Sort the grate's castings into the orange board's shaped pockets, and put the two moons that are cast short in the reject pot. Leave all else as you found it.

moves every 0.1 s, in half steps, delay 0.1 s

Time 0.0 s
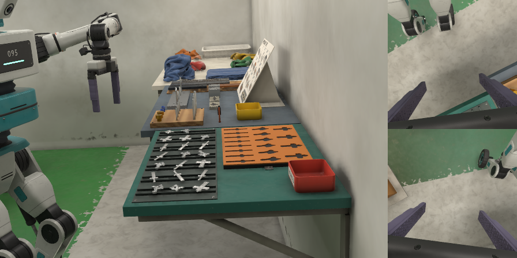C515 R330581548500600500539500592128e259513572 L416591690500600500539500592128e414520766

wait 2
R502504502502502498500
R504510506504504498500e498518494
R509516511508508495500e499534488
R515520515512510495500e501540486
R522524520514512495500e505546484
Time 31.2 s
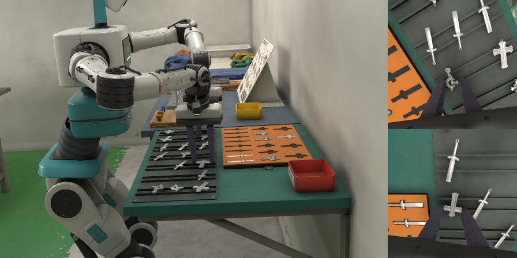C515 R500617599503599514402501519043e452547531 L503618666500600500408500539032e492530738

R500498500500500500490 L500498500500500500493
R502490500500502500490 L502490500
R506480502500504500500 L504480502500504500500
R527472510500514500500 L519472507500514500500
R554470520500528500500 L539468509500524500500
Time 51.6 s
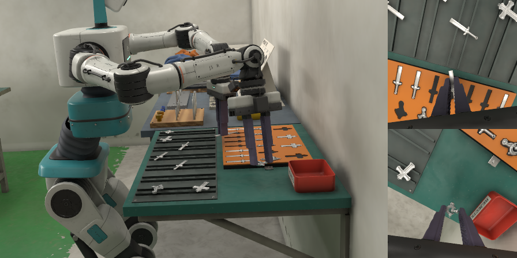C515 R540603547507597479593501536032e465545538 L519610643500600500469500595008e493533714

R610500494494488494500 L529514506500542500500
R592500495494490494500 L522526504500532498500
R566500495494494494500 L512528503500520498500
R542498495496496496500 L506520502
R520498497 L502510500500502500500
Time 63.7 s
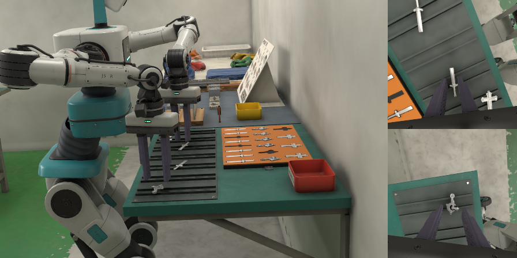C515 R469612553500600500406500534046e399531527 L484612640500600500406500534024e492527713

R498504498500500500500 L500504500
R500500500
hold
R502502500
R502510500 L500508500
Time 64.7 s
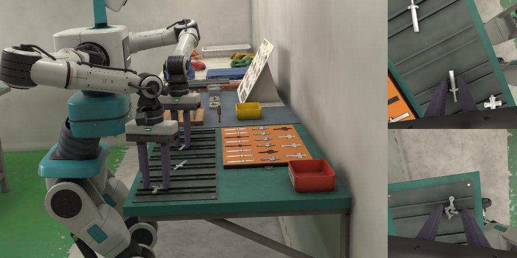C515 R468617553500600499405500533046e400530527 L484617640500600500406500535024e493530712

R500502500 L500502500
hold
hold
hold
hold
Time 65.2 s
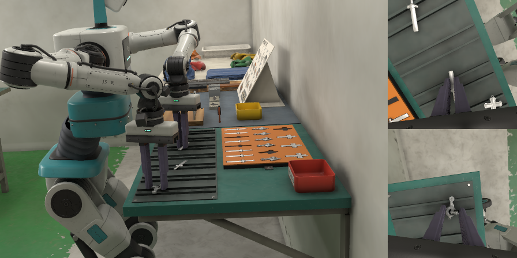C515 R468618553500600499405500533032e401530527 L484618640500600500406500535009e493530712

R500498500500500500493 L500498500
R502490502500502500500 L502490500
R504482504 L502480502500502500500
R519474515500508500500 L510472503500508500500
R538470525500516500500 L519470507500516500500
R561474542500526500500 L531476514500526502500
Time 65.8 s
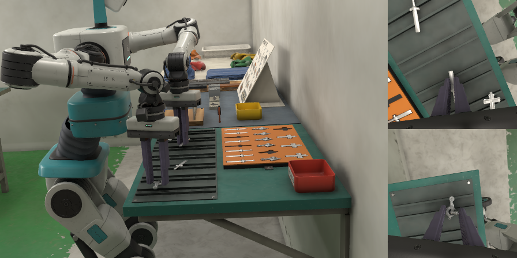C515 R470614554500600499407500536032e402531527 L485614640500600500407500538008e493528713

R580482556500536500500 L541482517500534500500
R595492569500542500500 L550492520500540500500
R606498576500546500500 L556498524502544500500
R614500580500550498500e649540529 L558500524500548500500
R616500584500552498500e644534547 L558500526500550498500
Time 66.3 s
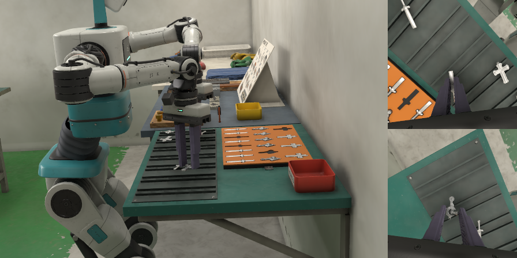C515 R493610570499600499425500566032e434542525 L497609645500600500425500566008e493528719

R619500585500552498500e635532562 L560500526500552498500
R619502585500552498500e626522575 L562500525500552500500
R616500584500552496500 L560502524500550500500
R612500582500550496500 L556500524500548498500
R606500576500546498500 L554498522500546498500
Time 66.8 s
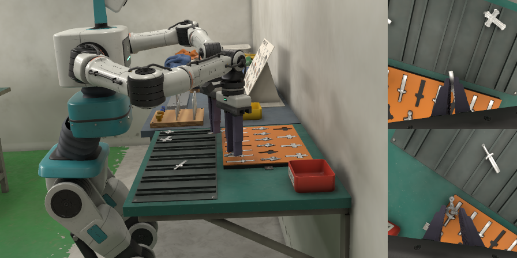C515 R526610594499600499466500594032e471549544 L514610652499600500465500594008e494531724

R599502569500542498500 L550502520500542498500
R582514554500534496500 L539516517502534500500
R559528540500526496500 L529526512502526500500
R538528523502516496500 L519526507500516498500
R519522509502508496500 L508520503500508498500
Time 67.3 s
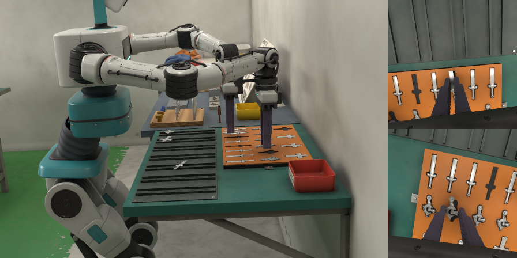C515 R550612611498600499502501600032e490551568 L526613657499600501501499600008e494535724

R506514500 L502510502
hold
R502500500 L500500500
hold
hold
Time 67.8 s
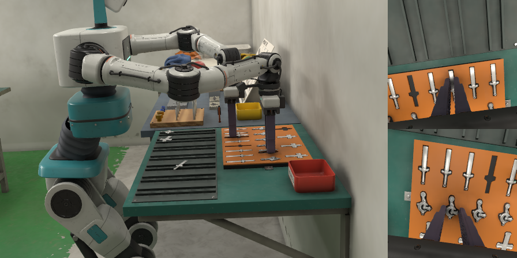C515 R552616612500600500505500600032e490552570 L527615658500600501504499600008e494536724

R500502500 L500504500
R500506500500498500500 L500506500
L500506500498500500500
R500504500500500500510 L500504500498500500513
hold
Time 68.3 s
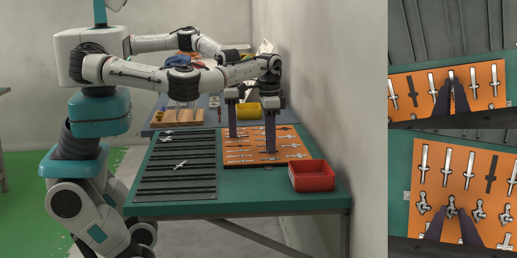C515 R552616612500600500505500600032e490553570 L527616658500600500504500600008e494537724

hold
hold
R498498500 L500498500
R498490500 L498490500
R492480499500496500482 L492480501500496502535
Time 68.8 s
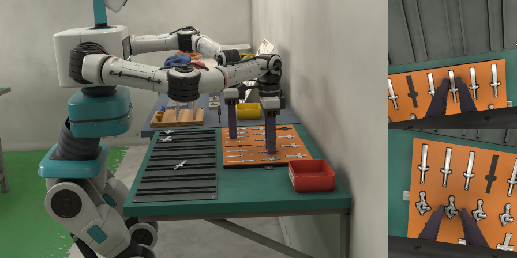C515 R552617612500600500505500600042e490553570 L527617658500600500504500600021e494537725

R465472493500482500500 L468472504500482506500
R435470485500466500500e474486444 L442468508501466510500
R402478479500450500500e456488423 L413476510497448514500
R376490475500438502500 L391488512495434518500e492486555
R362498472498432504500 L381494513492428521500
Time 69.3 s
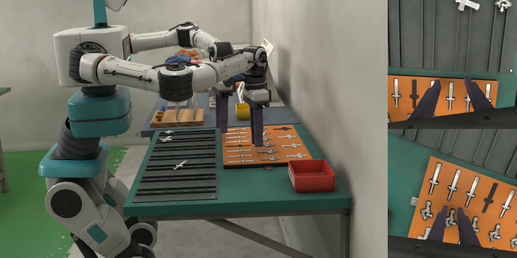C515 R539610610501600500480500598024e484550558 L514610659494600498479501598056e493533731

R355500471500428502500 L374496511488424521500
R355500471500428502500 L374498511486424521500
R359502470498430504500 L382500509485426519500
R376508475498438504500 L398506508485434515500
R398512479500448504500 L416512506485448511500
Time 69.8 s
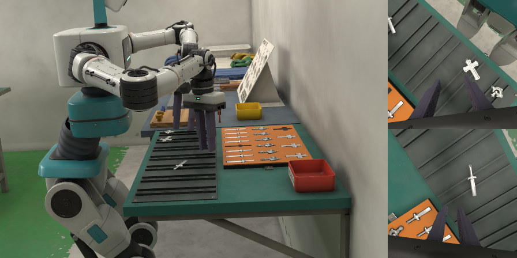C515 R500610602502600499424502564024e462549537 L481609663485596478420501560056e488533752

R435518487500466504500 L446516504490466507500e484508533
R469518494500484504500 L474516502496484504500e495502510
R490512497 L492510499498494502500e498506506
Le500504500
hold
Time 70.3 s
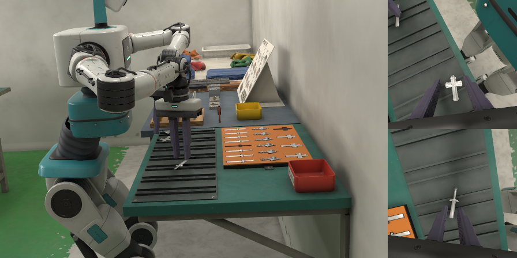C515 R485613599501600500409501541024e452548531 L468612664488593466406500534056e484535760

hold
R498510500 L500510500
R498518500 L500518502
R498520498 L500518500
R500516498 L500516500
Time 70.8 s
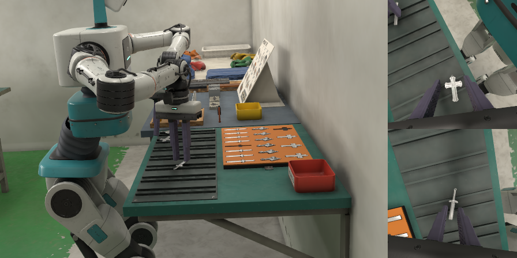C515 R484615599500600500409500541024e451549531 L468614664488593466406500534056e484536760

R500510500 L500510500
R500504500500500500476 L500504500500502502460
R500502500 L500502500500502502460
L498500500500500500460
L500500500500500498460
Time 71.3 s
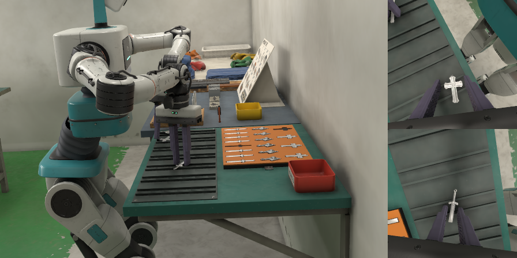C515 R484618598500600500409500541024e451550531 L468617664487593466406499535053e484538759

L500500502500500500490
L500500500500500500490
R500498500 L500498500500500500490
R500490500 L500490500
R502480502500498500500 L506480502500496500500
